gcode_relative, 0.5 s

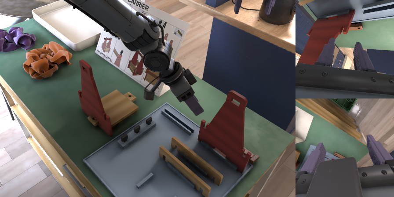R 461 58 1182, 0 0 -100, 0 -100 0, 94. L 147 258 1027, -7 -56 -82, 96 20 -21, 42. Base. Camera -437 374 1628, 71 3 -70, 4 -100 0

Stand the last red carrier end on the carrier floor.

T2 G91 G1 X-5.4 Y-17.5 Z18.0 A-7.4 B-5.3 C-25.6 S42.3
